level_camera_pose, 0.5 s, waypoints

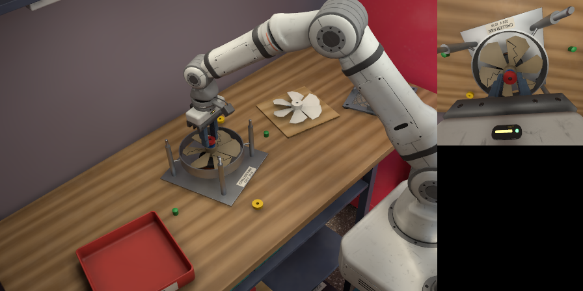R -102 830 959, -1 100 0, -64 0 -77, 28. Camera 941, -6 66 74, 100 9 0
R475707490499600500436500423028

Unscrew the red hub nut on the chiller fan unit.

R475707490499600500436500423038
